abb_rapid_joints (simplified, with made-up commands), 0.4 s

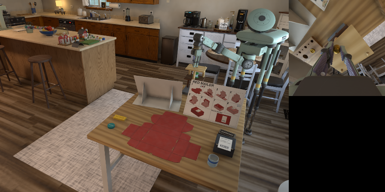R joints 45 114 -82 44 -78 112 -154, 812 -228 318, 0 0 -100, -40 -92 0, 20. Torso joints 613. Base. Camera 2332 757 927, -59 -65 -48, -75 67 2
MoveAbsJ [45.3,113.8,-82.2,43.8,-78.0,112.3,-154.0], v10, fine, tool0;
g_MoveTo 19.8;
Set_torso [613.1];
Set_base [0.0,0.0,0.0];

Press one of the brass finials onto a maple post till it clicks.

MoveAbsJ [45.8,113.7,-82.1,44.7,-77.8,112.1,-153.6], v10, fine, tool0;
g_MoveTo 10.2;
Set_base [0.1,-0.2,0.0];
